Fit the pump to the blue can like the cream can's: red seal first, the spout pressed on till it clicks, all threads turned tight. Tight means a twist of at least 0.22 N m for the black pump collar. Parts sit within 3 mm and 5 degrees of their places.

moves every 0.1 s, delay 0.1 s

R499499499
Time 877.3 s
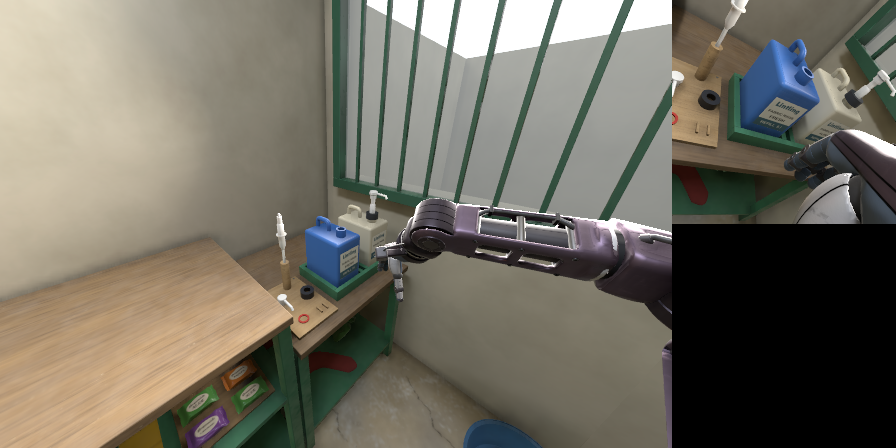C524 R529578351500600500484500599081t513490603i518589604m503590605r489590602l476588586e591536292 E491524

E498510
E493535
E487565
E482586
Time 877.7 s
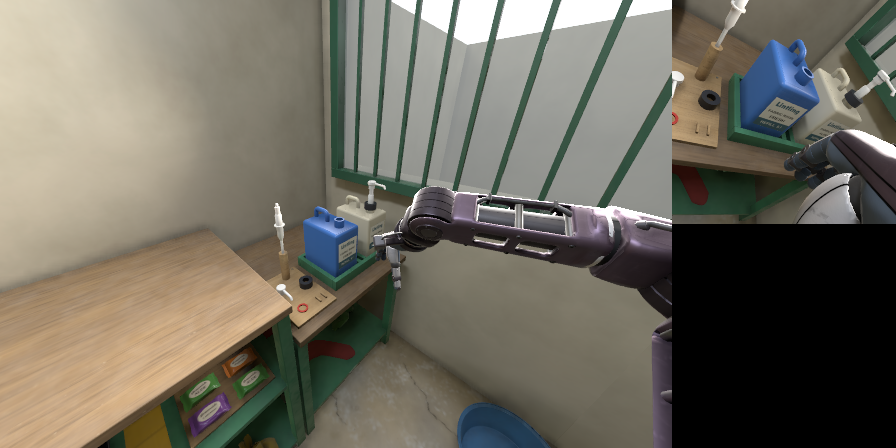C528 R527577352500600500482500598081t513490603i518589604m503590605r489590602l476588586e590534293 E490528

E483585
E487562
hold
hold
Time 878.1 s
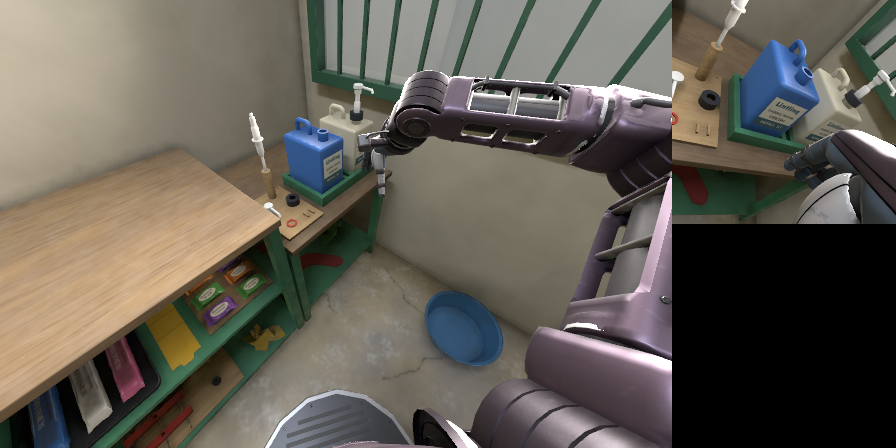C547 R520571356500600500476500597081t513490603i518589604m503590605r489590602l476588586e586528302 E486547

hold
hold
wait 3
R499497499
R499492499e501493500
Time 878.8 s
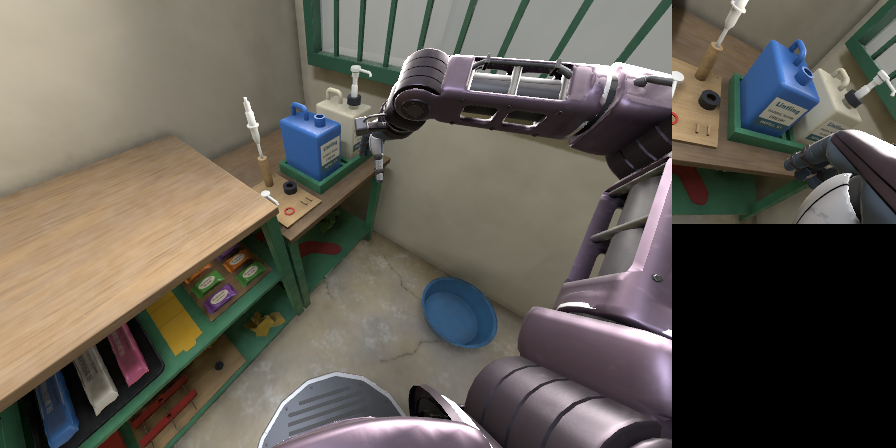C549 R519570356500600500475500597081t513490603i518589604m503590605r489590602l476588586e585527303 E486549

R499485500e501485500
R499479499e501479500
R500475499e501477499
R500470499e500475499
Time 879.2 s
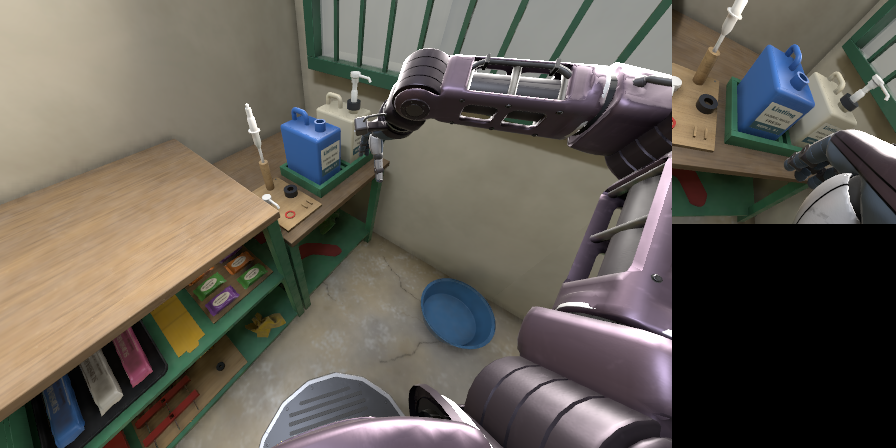C549 R519570357500600500475500597081t513490603i518589604m503590605r489590602l476588586e585526303 E486549

R499473499e500476499
R499476499e500478500
R499478499e501478500
R499476500e501477500
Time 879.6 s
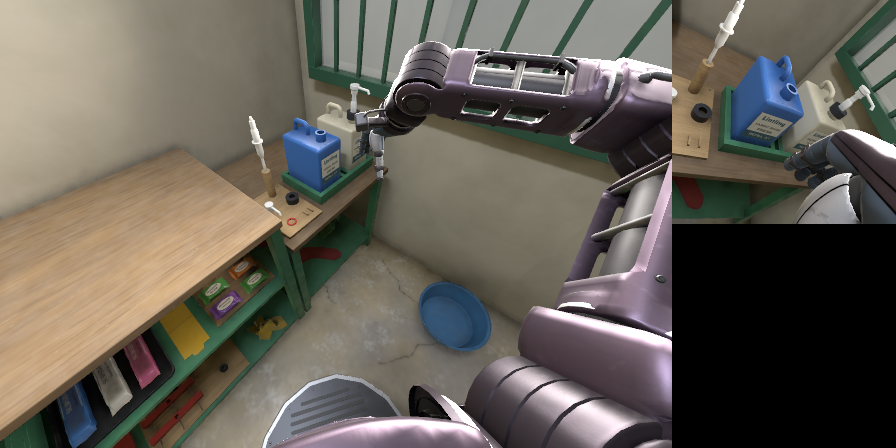C549 R519568356500600500475500597081t513490603i518589604m503590605r489590602l476588586e585526303 E486549

R499477499e500477500
R499477499e501477499
R499477499e501478499
R499478499e501479500
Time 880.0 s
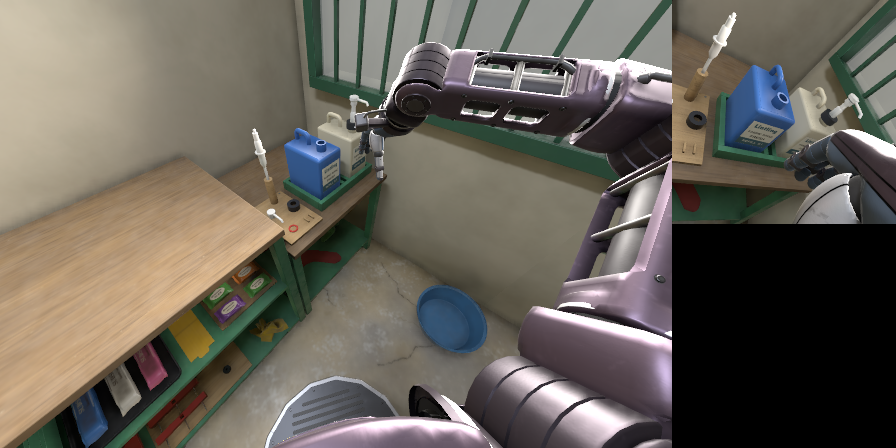C549 R519569356500600500475500597081t513490603i518589604m503590605r489590602l476588586e585527302 E486549

R499478499e501478500
R500477499e501477500
R499478499e501477500
R499482499e501479500
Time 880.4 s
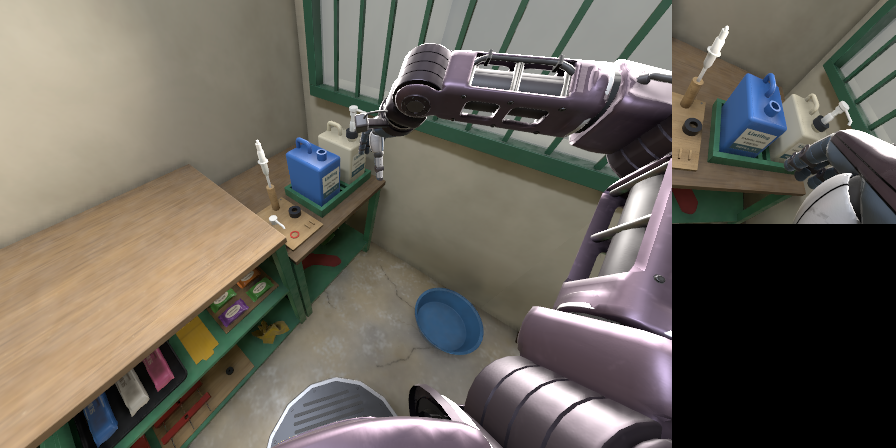C549 R519569356500600500475500597081t513490603i518589604m503590605r489590602l476588586e585527303 E486549

R499490499e501487500
hold
hold
hold
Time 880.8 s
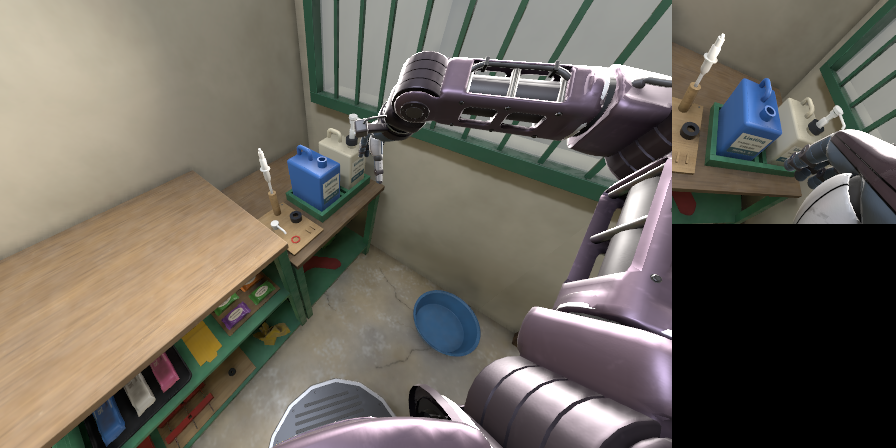C549 R519571356500600500475500597081t513490603i518589604m503590605r489590602l476588586e585528303 E486549

hold
R499498499
B502497504
B507491512
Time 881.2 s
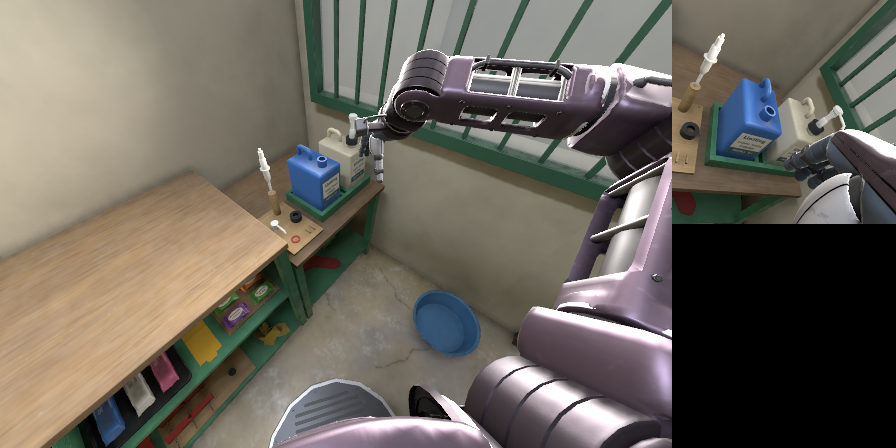C549 R519570356500600500475500597081t513490603i518589604m503590605r489590602l476588586e585528303 E486549

B514482523
B522474534
B529466544
B534460553
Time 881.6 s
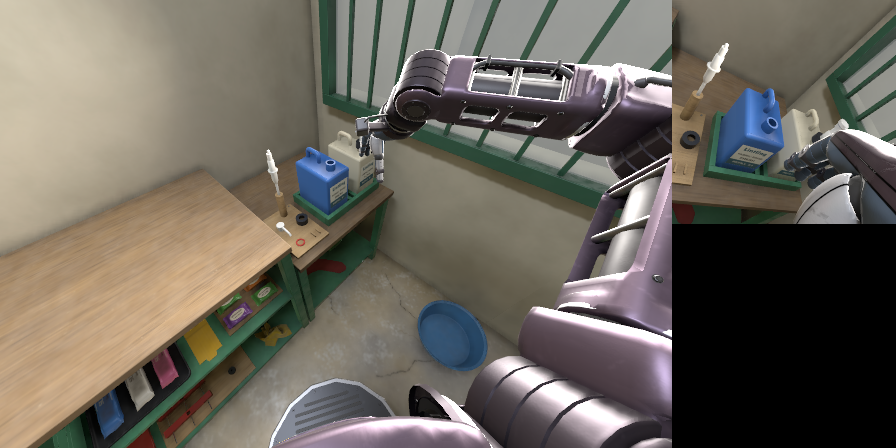C549 R519570357500600500475500597081t513490603i518589604m503590605r489590602l476588586e585528300 E486549

B538455560
B542452566
B545449569
B547448571
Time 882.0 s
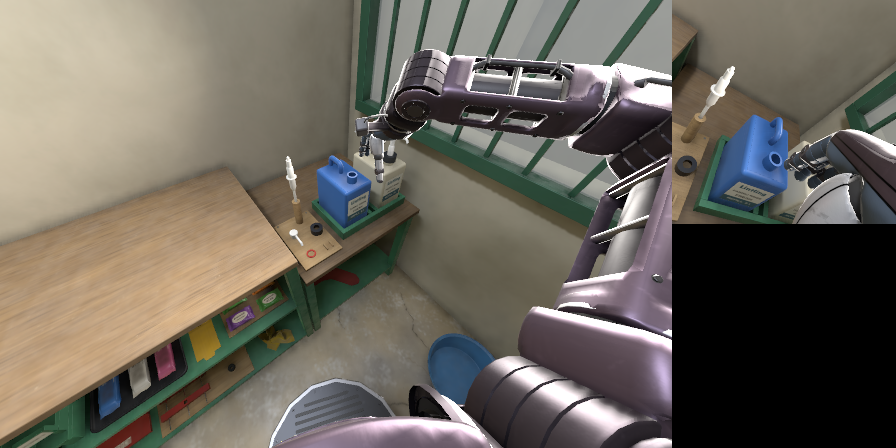C549 R519570357500600500475500597081t513490603i518589604m503590605r489590602l476588586e585528298 E486549

B546448570
B544450568
B541453564
B537457558
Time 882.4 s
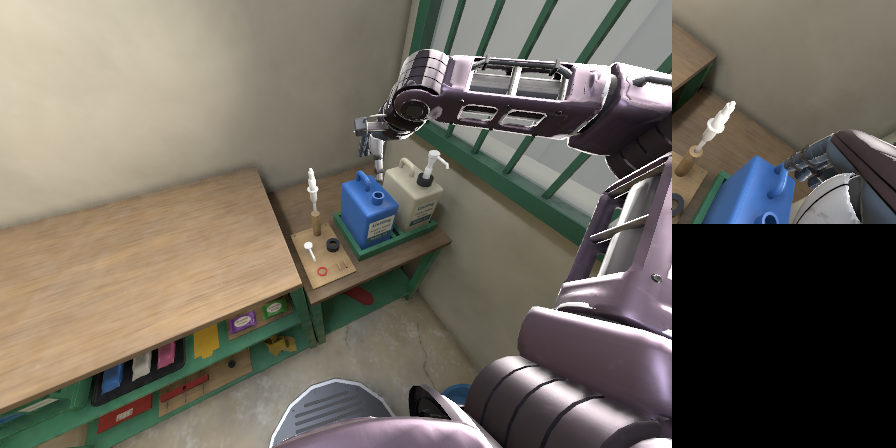C549 R518570356500600500475500597081t513490603i518589604m503590605r489590602l476588586e584527298 E486549

B532462551
B527468543
B520476532
B513484521
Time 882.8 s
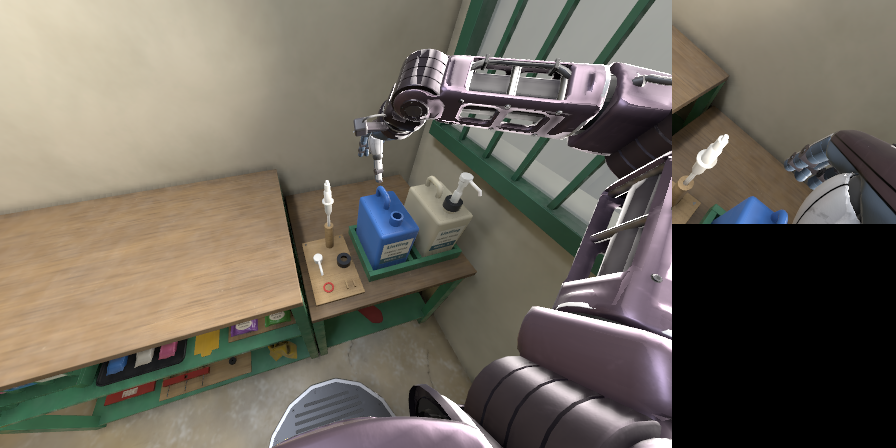C549 R518570356500600500475500597081t513490603i518589604m503590605r489590602l476588586e584527300 E486549

B506493510
hold
hold
hold
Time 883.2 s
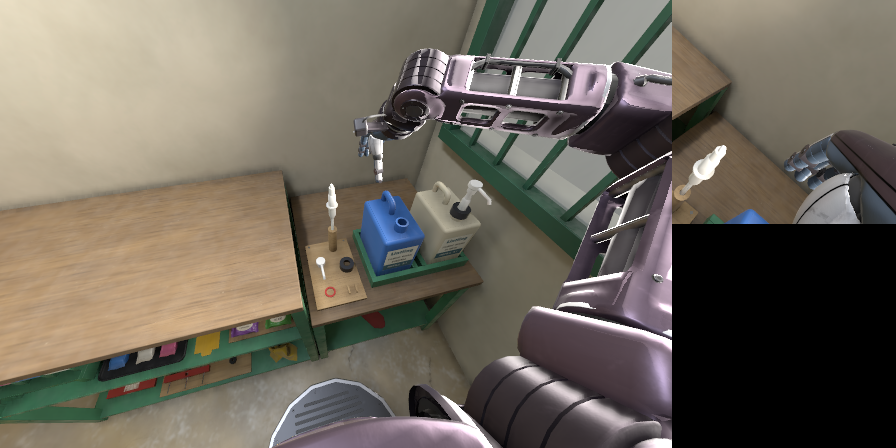C549 R518570356500600500475500597081t513490603i518589604m503590605r489590602l476588586e585527303 E486549

hold
hold
Rm500497500
Ri498500500m500480498r500487501l500496502
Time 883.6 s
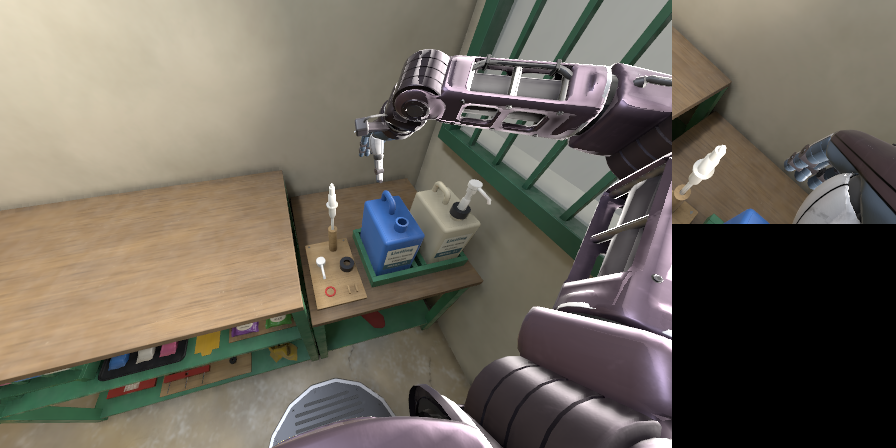C549 R519570356500600500475500597081t513490603i518589604m503590605r489590602l476588586e585528302 E486549

Ri496500500m501457483r500463494l502476506
Ri496500500m502453463r502448471l505451493
R499499499i497500500m501471463r502459456l506451469
Rm501489477r502483464l504472462
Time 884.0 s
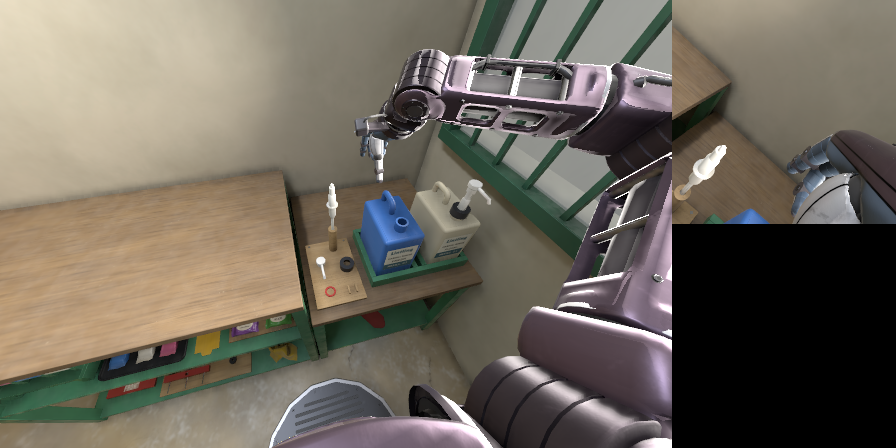C549 R519570356500600500475500597066t513490603i514589604m504547588r489552595l478561591e585528303 E486549

Rr501497483l501494472
Rm500499496l500500490
R499500499t500503501i500497501r500500496l500500495
R498505497500499500500t500509500i500490499
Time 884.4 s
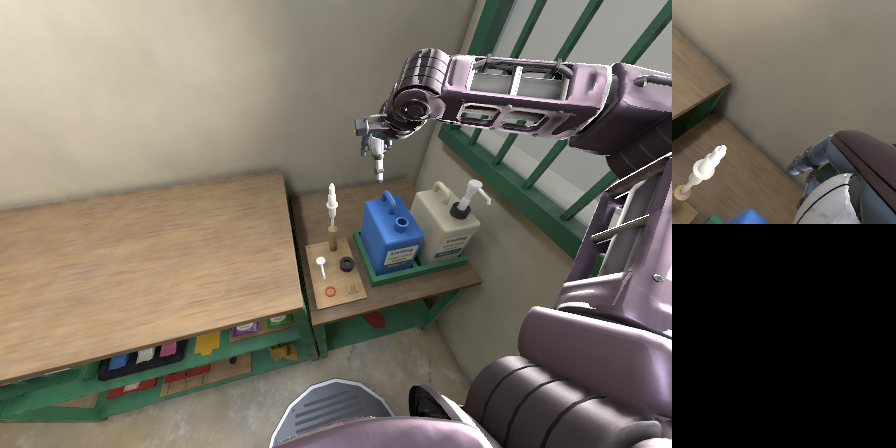C549 R519570356500600500475500597061t513489603i513589604m505536564r492534559l482532552e585527303 E486549

R496511494500497500500t500511496i500489496
R493524488500493500500t500512492i500487488
R490536483500490500500t500512487i500491488
R488546479500488500500t500513497i500492499m500500499r500500499
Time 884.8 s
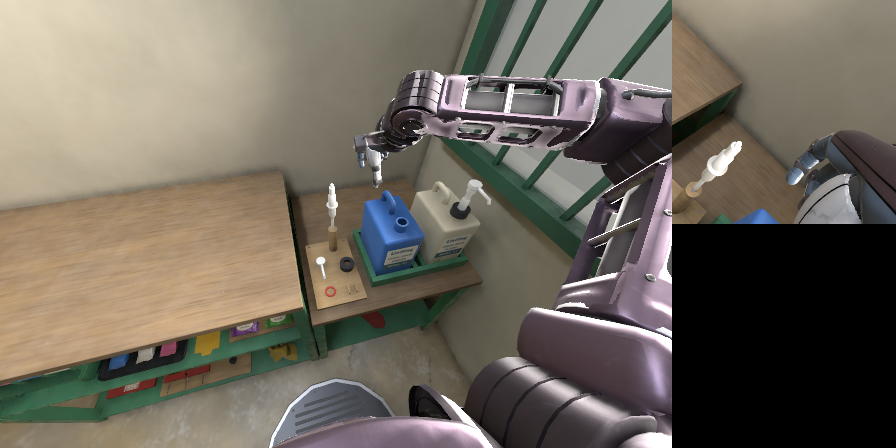C549 R517577353500600500469500595038t513504599i513572597m505536563r492534556l482533550e586530303 E486549

R487550477500487500500t500500498i500500498r500499500e503519504
R486552476500487500500t500502497i500499499r500499500e502519505
R486552476500486500500t501515496i502484493m500500498r500500499l501500499e498521507
R486552477500486500500t500497499i500500498m500500501r500501500l501500500
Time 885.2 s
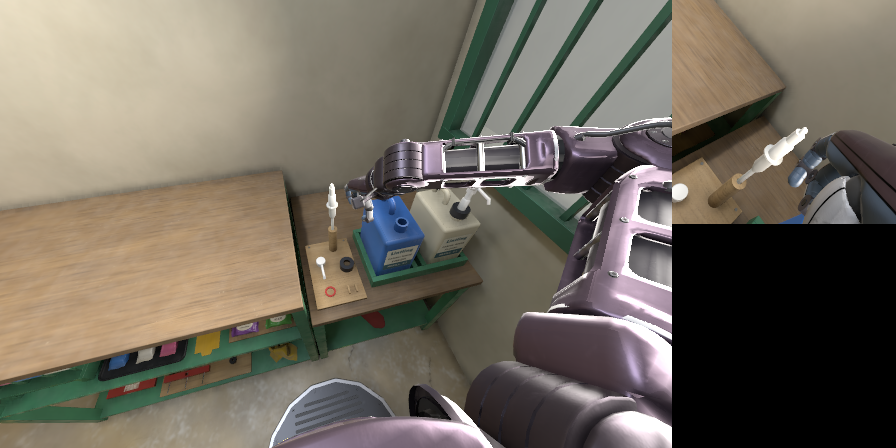C549 R512598344500600500452500588030t513510594i513568593m505537562r492533555l482533550e587538305 E486549

R486551477500486501500t500496498m500500501
R487550477500487501500i499509500l500500501
R488545479500488500500
R491535484500491500500
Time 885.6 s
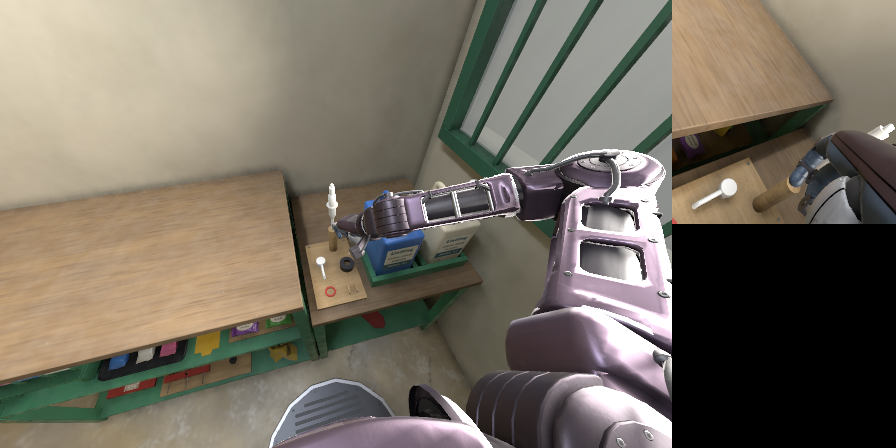C549 R507616336500600500438500578030t513510592i513568592m505537562r492534555l482533550e584549309 E486549

R493523489500494500500
R496511494500497500500e498505502
Re499500501
hold
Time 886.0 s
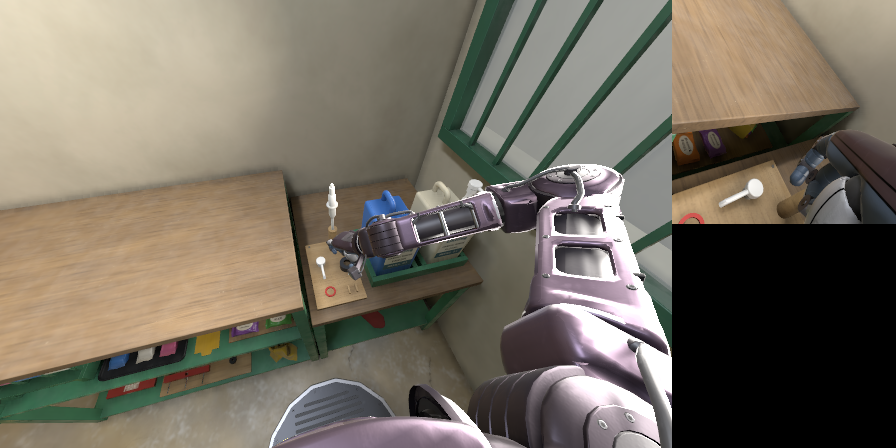C549 R504627331500600500430500572031t513509591i513569591m505537562r492534556l482533550e582555311 E486549

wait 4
R499499499
hold
hold
R499500499
hold
R498503499
R496509500500499500500
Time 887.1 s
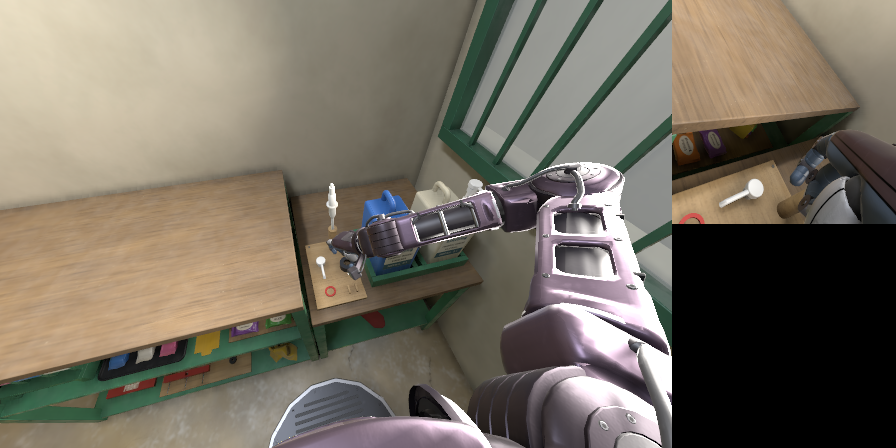C549 R504627331500600500430500572031t513509591i513569591m505537562r492534556l482533550e582555311 E486549

R494520501
R490535503500498500500
R487548504500497500500e479529509
R485555505500496500500
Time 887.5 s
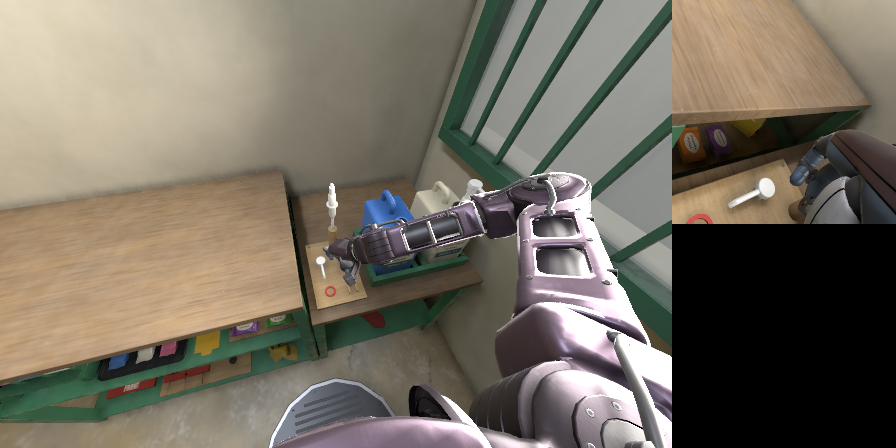C549 R501638332500600500429500570031t513509591i513569591m505537562r492534556l482533550e578560313 E486549

R485557505501496500500
R488554504501497500500
R491548502501498501500
R494542501e485529496
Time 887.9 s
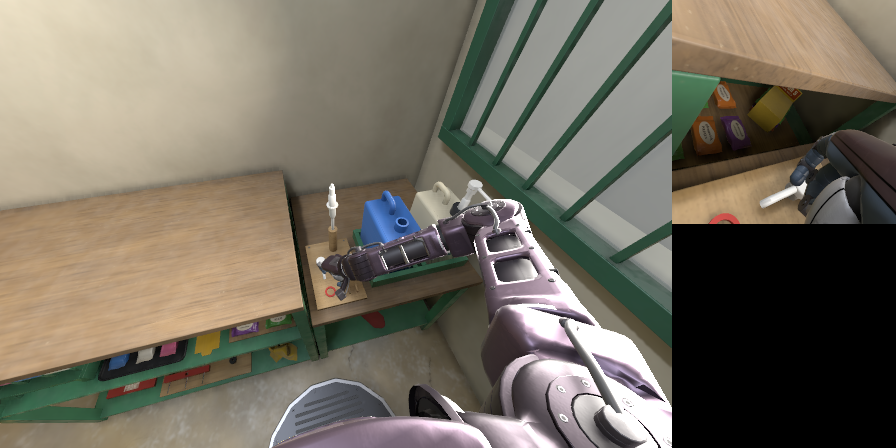C549 R496661334500600500425500566031t513509591i513569591m505537562r492534556l482533550e569575315 E486549

R496535500500499500500e487523496
R498527500e491518495
R499517500e495513495
R500508500e498507497
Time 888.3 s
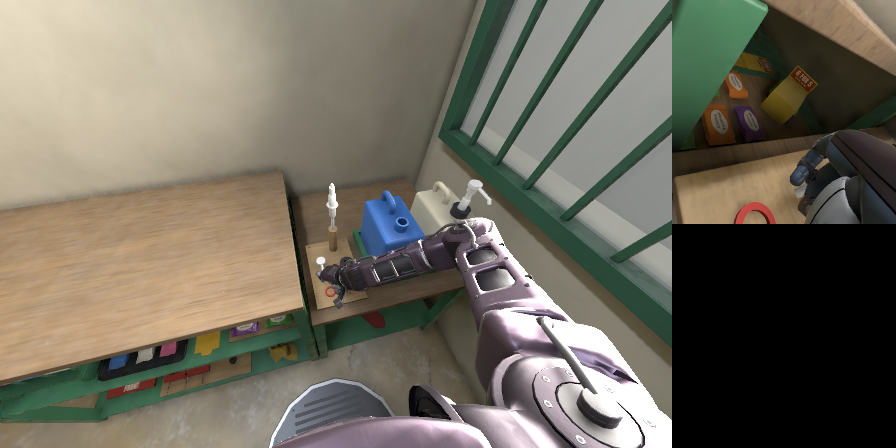C549 R495673335500600499424501565031t513509591i513569591m505537562r492534556l482533550e563585313 E486549

Re500502499
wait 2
R499506499
R500512498
R500515498
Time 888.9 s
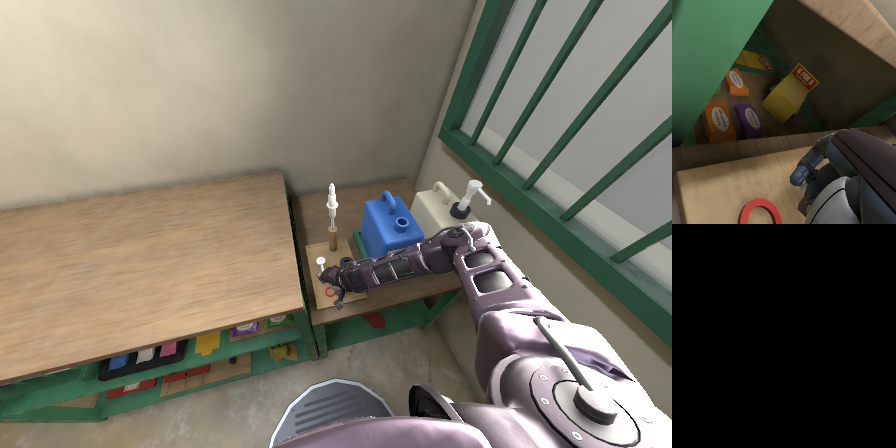C549 R495676335500600500424500566031t513509591i513569591m505537562r492534556l482533550e562588312 E486549

R500513499
R499508499
hold
hold
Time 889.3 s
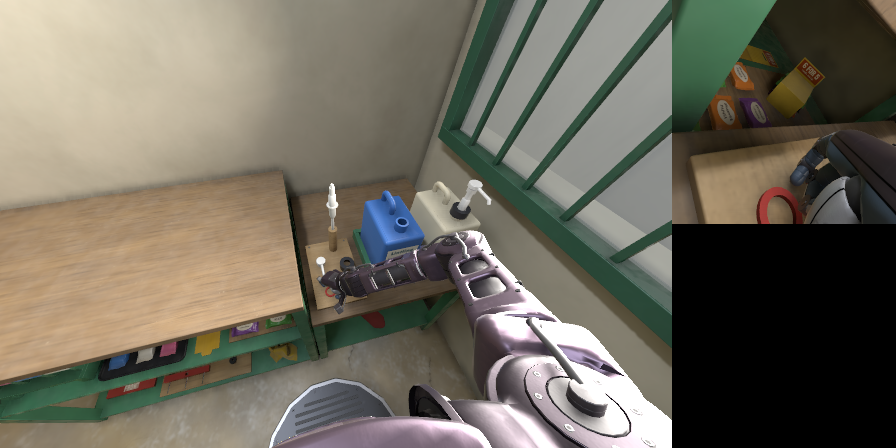C549 R495681334500600500424500565031t513509591i513569591m505537562r492534556l482533550e561592310 E486549

R500500499
hold
Rt500505499i500495500
hold
Rt500505500i500495500
Rt501504500i501495500
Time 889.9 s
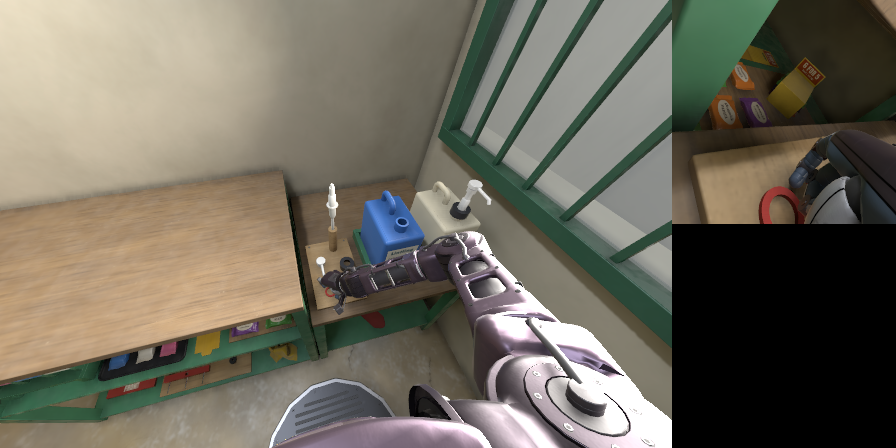C549 R495682334500600500424500565026t513513590i513566591m505537562r492534556l482533550e561592310 E486549

Ri501495500
Ri501495500
Rt500502500i500497500
Rt499499500m500500499
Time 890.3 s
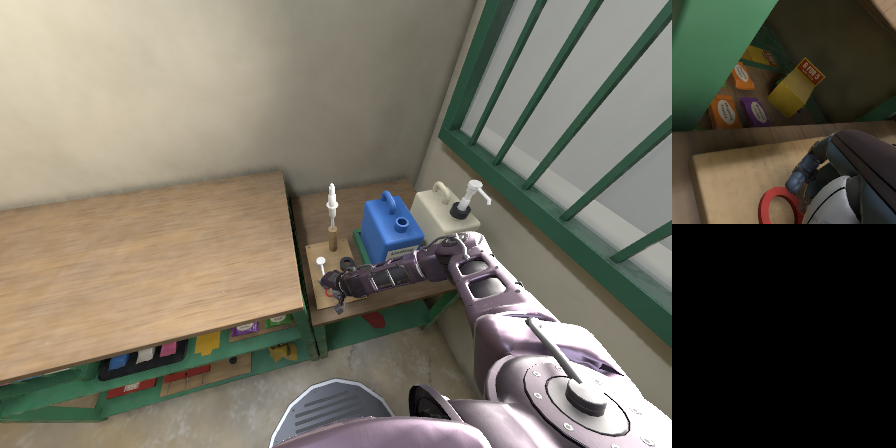C549 R495682334500600500424500566020t514516590i514560592m505537562r492534556l482533550e561592310 E486549

Rt499502499i500497498m500500497r500500497l500500498
Rt500502499
Rt501505499i501495499m500500497l501500498
Rm500500497r500500498l501501498
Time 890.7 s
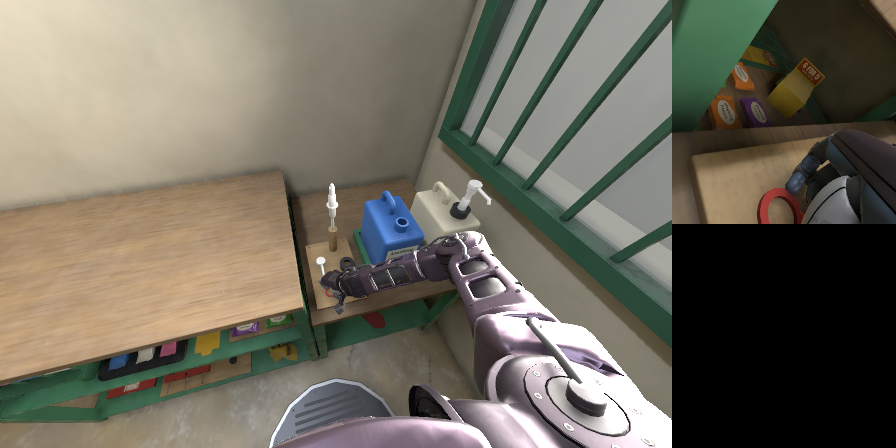C549 R495681334500600500424500566020t513516590i514560591m505537560r492534553l482533548e561592310 E486549

R499498500r500500498
R499494500t500503499m501500497r500500498l500500498
R500488500
R501484500m500500498r500500498l500500498
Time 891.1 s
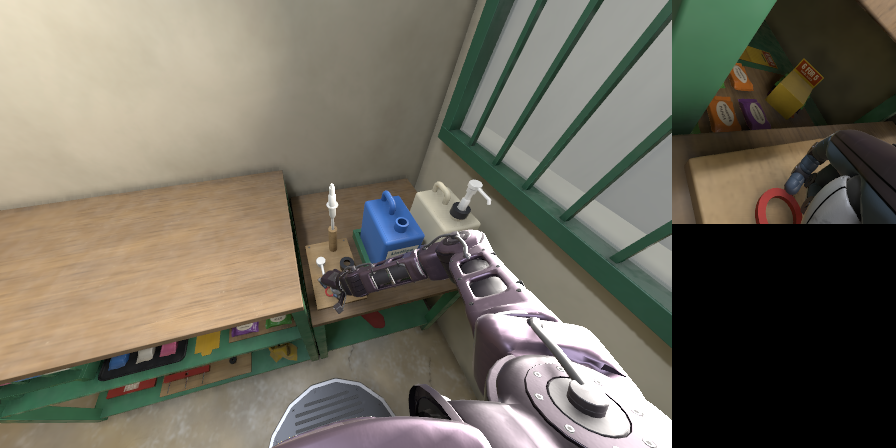C549 R495680334500600500424500566019t514517591i514560592m505537556r492534551l482533546e561591310 E486549

R504476501e509481507
R507464501e515471508
R512452503e522462507
R515444503500501500500t499503499m500501499r500501499l500501499e525456505
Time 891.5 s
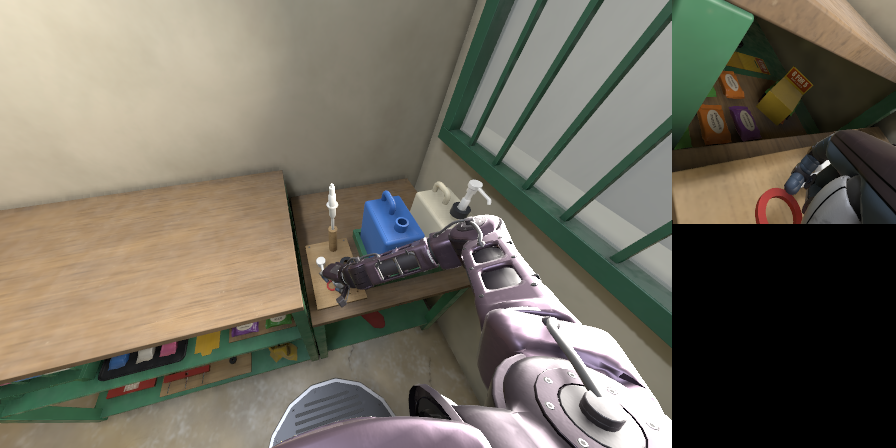C549 R497668335500600500425500566019t514517591i514560592m505537555r492534549l482533545e566583313 E486549

R518441505500504500500e526454501
R520442507500509500500e526457496
R524444510500514500500
R527445513499518500500
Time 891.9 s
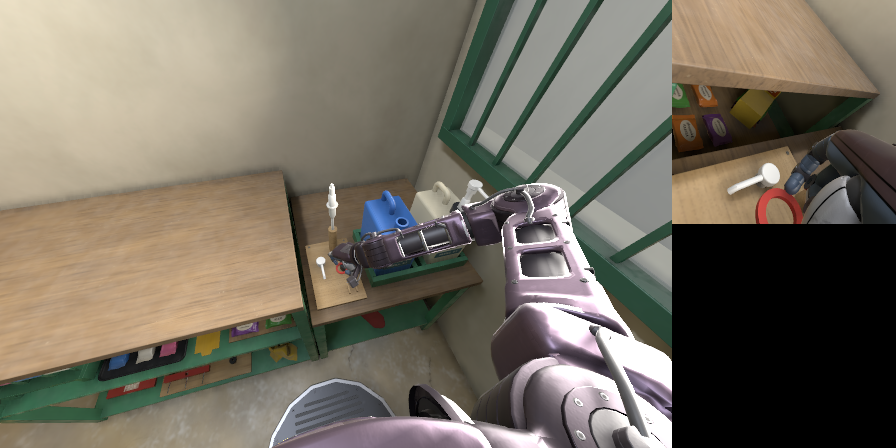C549 R505644338500600501430499572019t514517591i514560592m505538554r492535549l482534544e576566313 E486549

R530447515499522500500
R532449516500524499500
R534455517500524499500e522477481
R538462520500523499500e520482481
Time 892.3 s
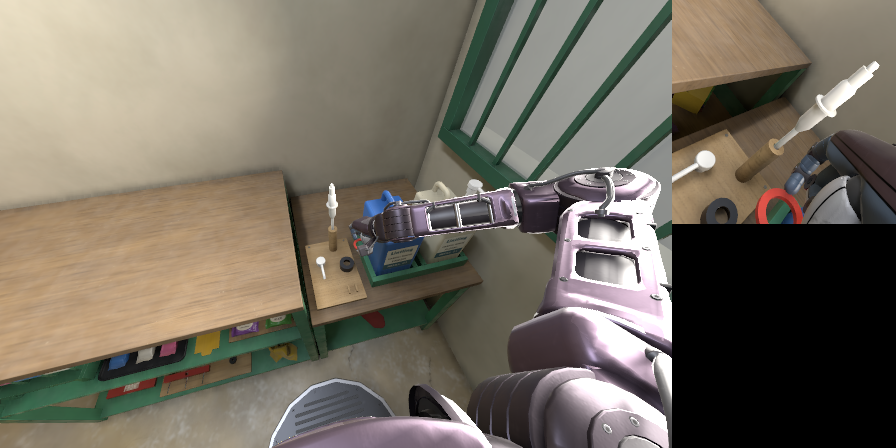C549 R518623344500600500456500590019t514517591i514560592m505538554r492535549l482534544e587554306 E486549

R540474523500520500500e517489482
R541487524500517500500
R539498523500513500500
R538505523500511499500
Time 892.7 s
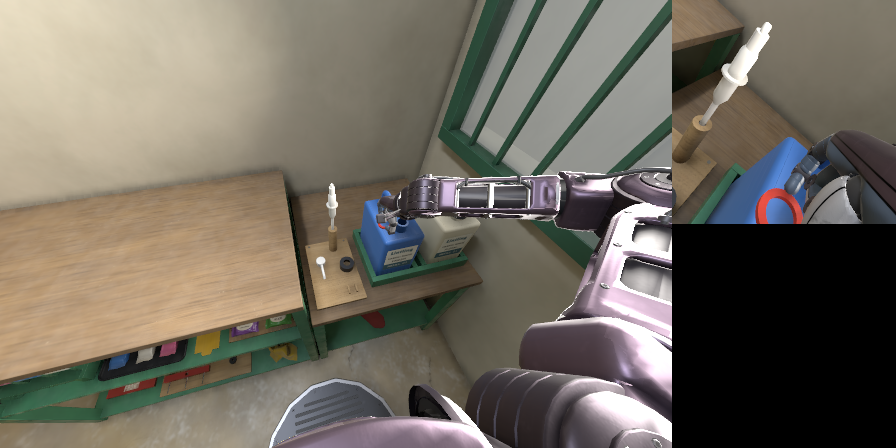C549 R535614353499600500481500598019t514517591i514560592m505538554r492535549l482534544e595548299 E486549

R532508520500508499500
R524508515500506500500
R514504509500504500500
R505501503
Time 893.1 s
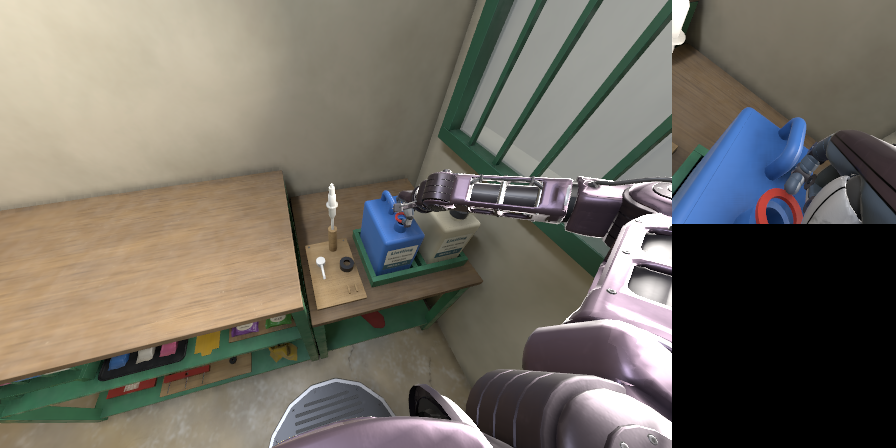C549 R547617361499600500492500600019t514517591i514560592m505538554r492535549l482534544e597550296 E486549

hold
R499500499
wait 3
R499503499501500503500
R499507498501500506500
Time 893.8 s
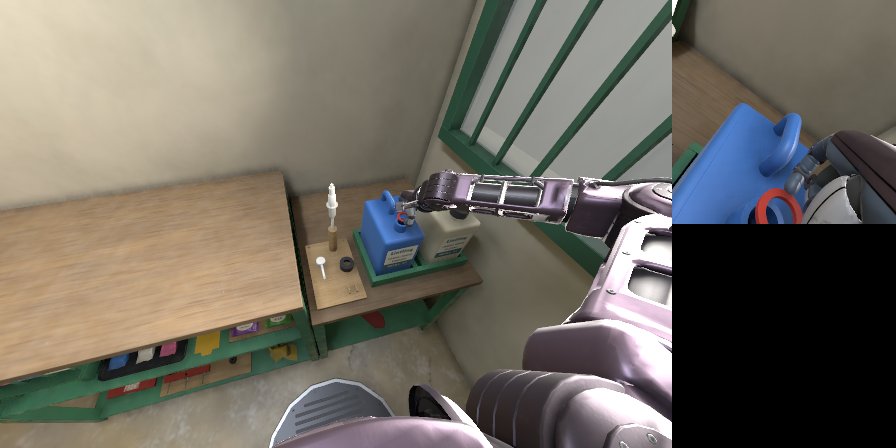C549 R548617361499600499493500600019t514517591i514560592m505538554r492535549l482534544e597550296 E486549

R500510498501500506500
R500509498501500504500
R499506498
hold
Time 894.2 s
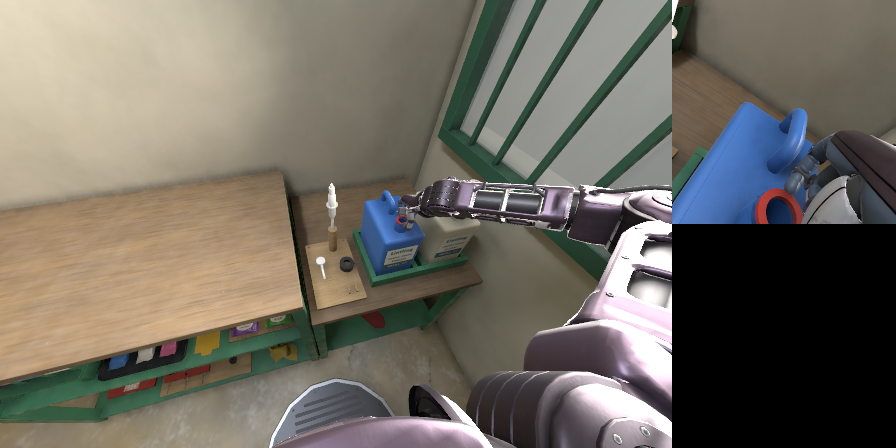C549 R548621361492600501493499600019t514517591i514560592m505538554r492535549l482534544e599552294 E486549

hold
hold
Rt500502499i500496498
Rt500501500i500498500
Rt500499500i500501500
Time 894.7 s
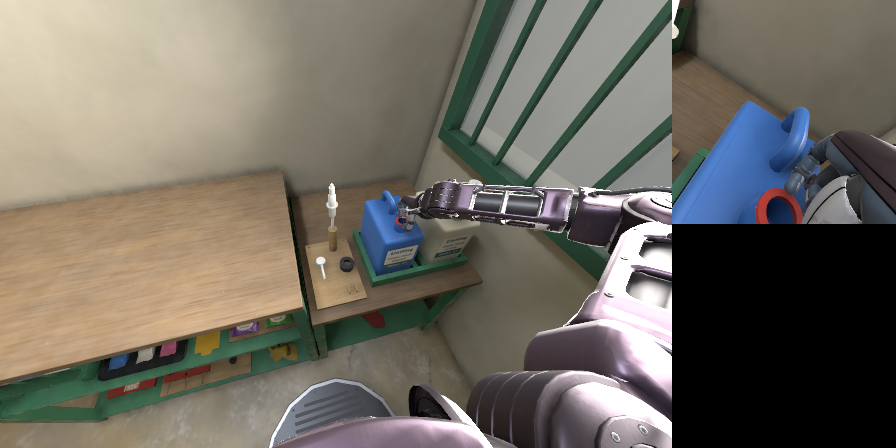C549 R547621361492600501493498600019t514517591i514560592m505538554r492535549l482534544e599553294 E486549

Rt500496500i500503500
R499500500t499494500i500506500
Rt498493500i499509499m500499504r500499502l500499503
Ri499506499m500500505r500498503
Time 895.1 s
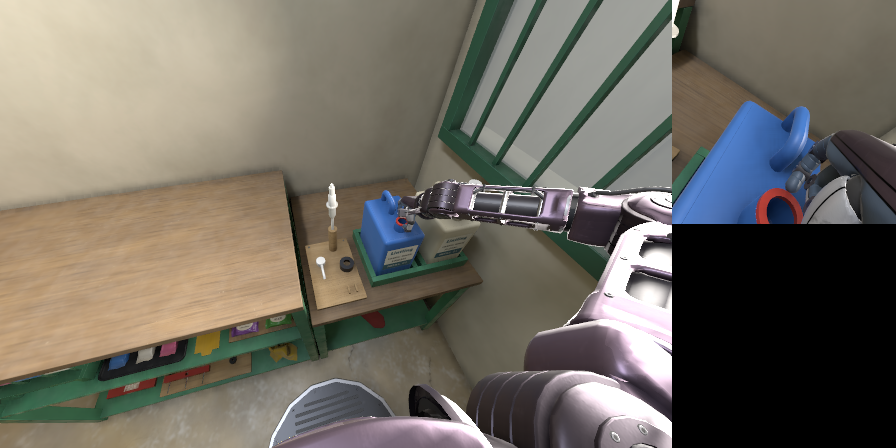C549 R547622361492600501493498600024t513514591i514563592m505538554r492535549l482534544e599553294 E486549

Rt500498500m500500505r500499505
R499498499m500500504
R499494499m500499503r500501503l500500501
R499488498r500500502l500500501
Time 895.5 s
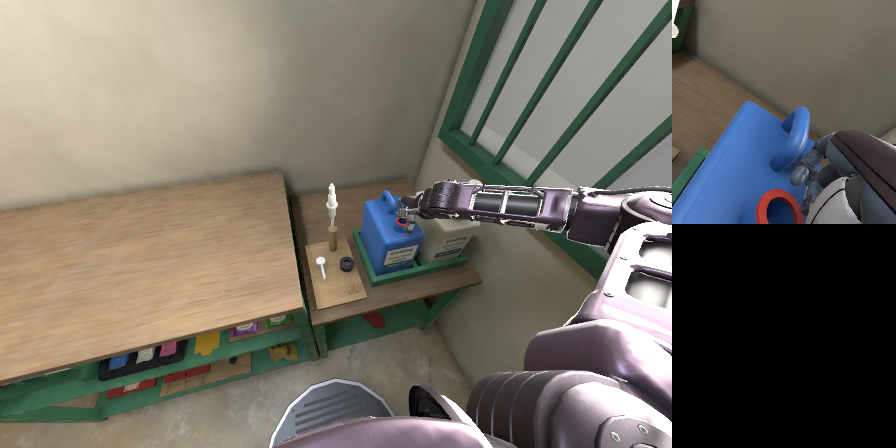C549 R547621361492600501493498600031t512509591i513569591m505537560r492533553l482533547e599553294 E486549

R496481495499501502500m500500501l500500501
R493478491499502504500m500500501l501500503
R492481490499503504500e503492494
R493486491499502503500e503495496
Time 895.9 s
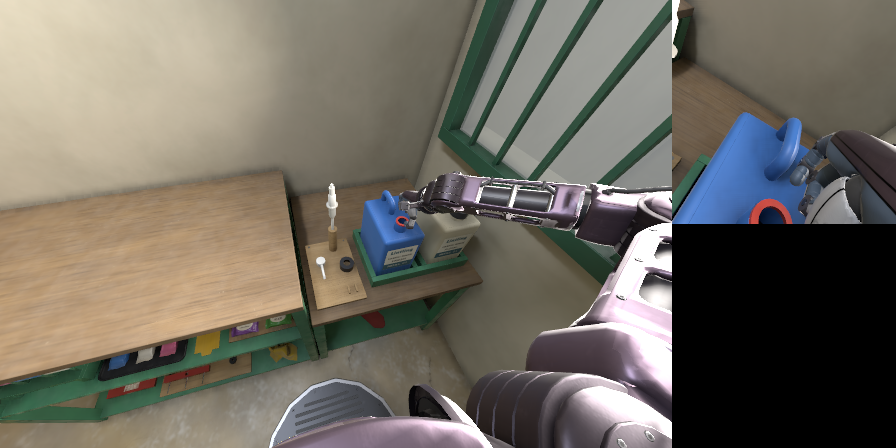C549 R546615359489599500495499600031t513509591i513569591m505536562r492533555l482533548e600551292 E486549

R495492495499501502500e502498497
hold
hold
hold
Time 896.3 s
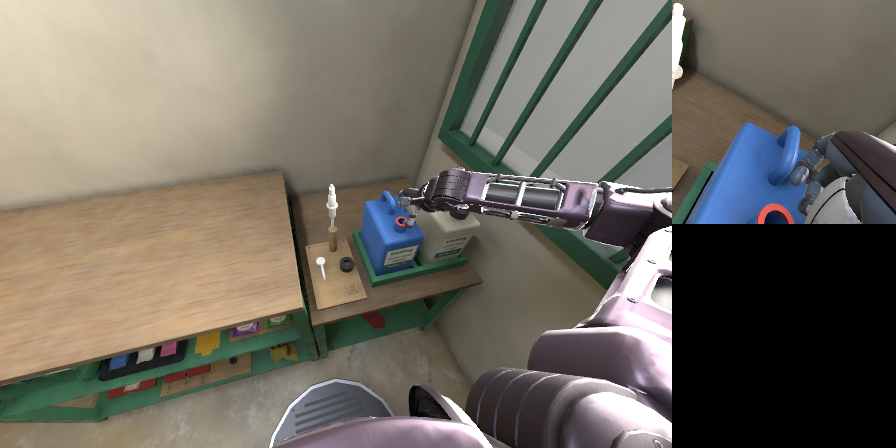C549 R544612357486599499497500600031t513509591i513569591m505536562r492533555l483533550e601550291 E486549

hold
Rt501499503i500502505m500500504
Rt502494509i502509511m499504519
Rt501487512i504515512m499522535
Rt500483509i505515507m500542536
Rt499487503i505507503m501544523
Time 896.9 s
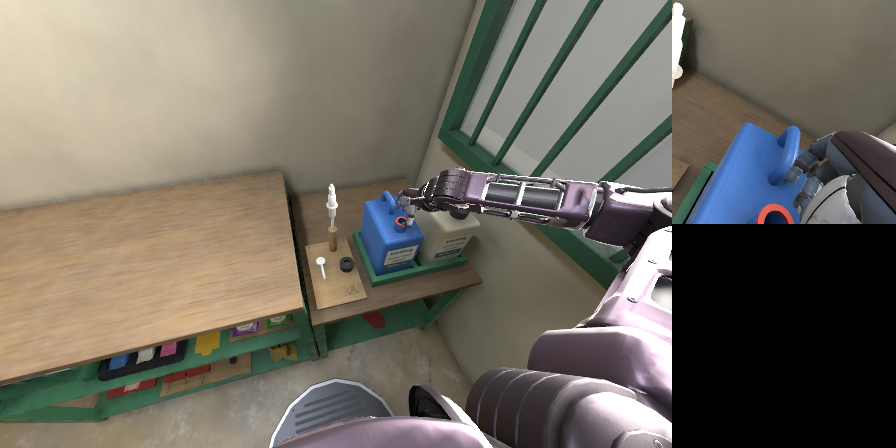C549 R544612357486599499497500600038t514506597i514576600m504537575r492533555l483533550e601550291 E486549

Rt499493500i504504500m501532507
Rm501517500
hold
Rm500503500
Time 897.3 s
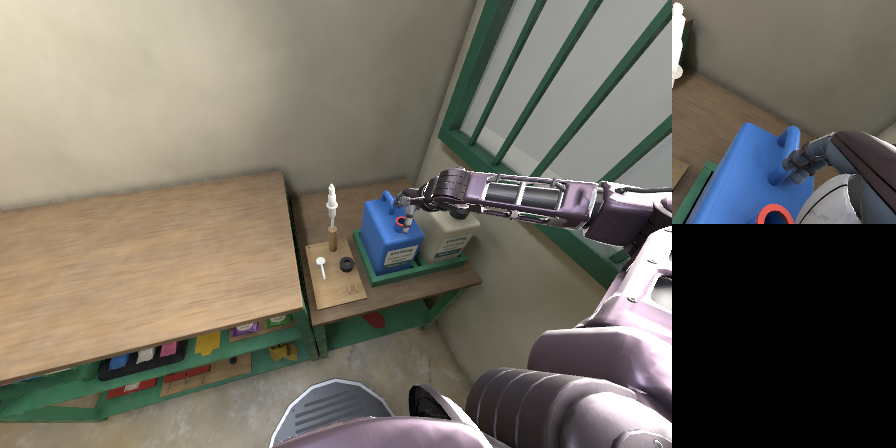C549 R544612357486599499497500600081t513490603i520588604m505586605r492533555l483533550e601550291 E486549

hold
hold
R495497501500502504500t500513501i500489501m500491500
R489494504500503509500t500516501i500484501m500488500
R481489508501505517500t500514501i500485501m500488500
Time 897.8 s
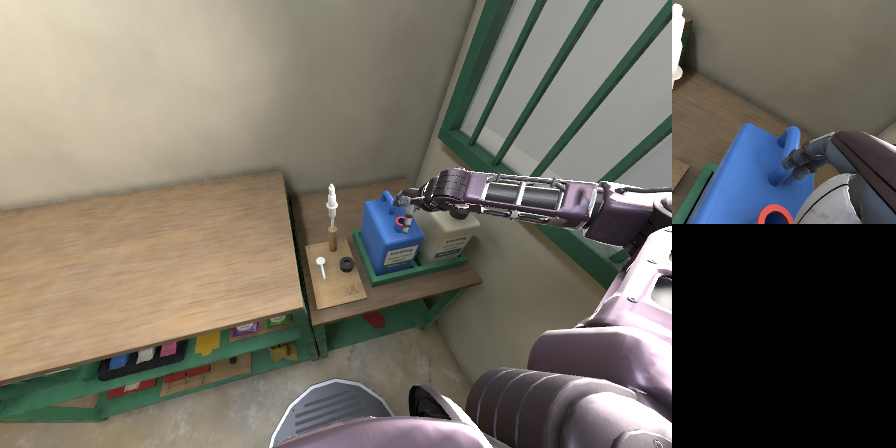C549 R544611357484599500497500600081t513493604i520586605m505587605r492533555l483533550e601550291 E486549

R473486511501507524500t500512500i500487500m500488500
R466487515502509528500t499506500i500494500m500488500
R461492518502509528500t500505500i500495500m500495500
R459499520503509526500t499500500i500499500m500499500
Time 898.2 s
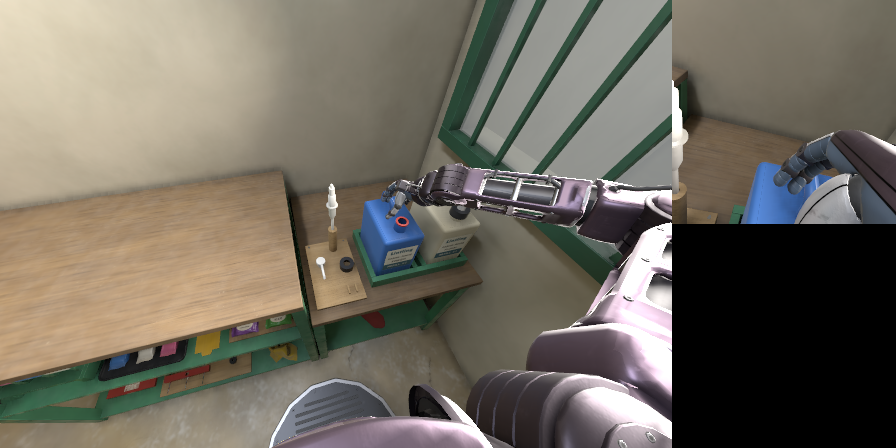C549 R533606362456589504507499600048t513510605i520568605m505571605r492533555l483533550e599551293 E486549

R459506520503509523500t500505500i500497500m500499500l500500499
R460511521504509520500t500501500i500499500m500497500l500499500
R461513520504509517500t500504500i500498500
R465514517503508514500t500499500i500501500e477529517
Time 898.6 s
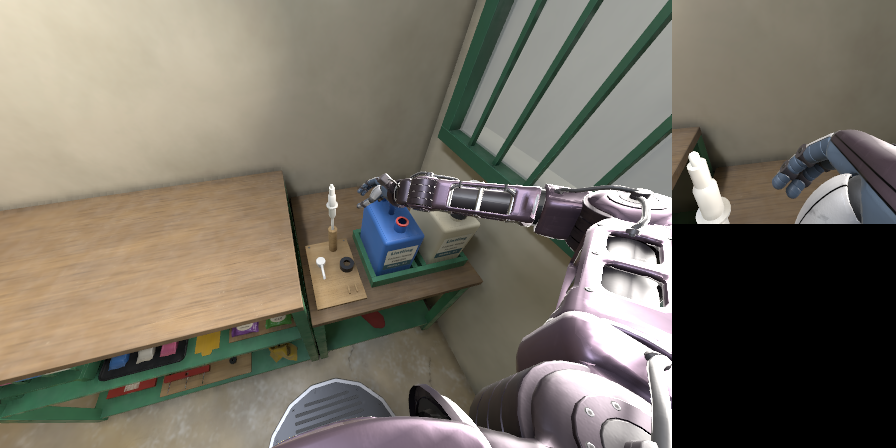C549 R516607371430570514519500598042t512513605i520566605m505568605r492533555l482533550e592559301 E486549

R471513514502506510500e479525513
R477512510502503506500e481522510
R481512506e485516507
R484510504501501501500
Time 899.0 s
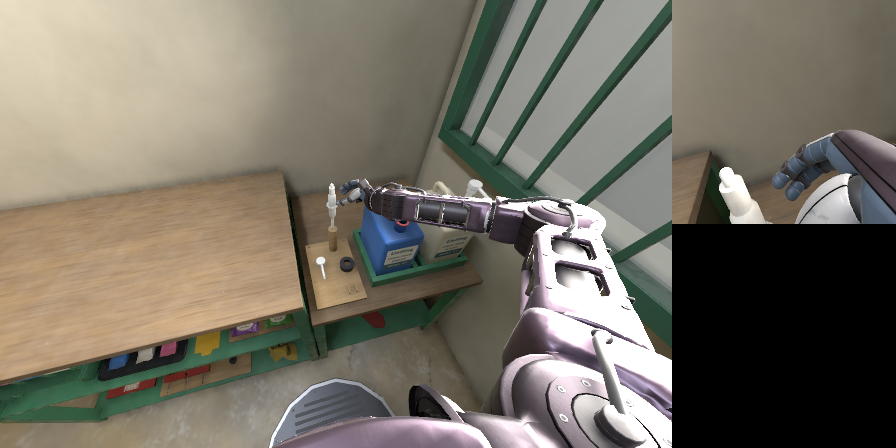C549 R503612377421558522527501596042t512512605i520567605m505567605r492533555l482532550e583569307 E486549

R487508503
R492505501
hold
hold
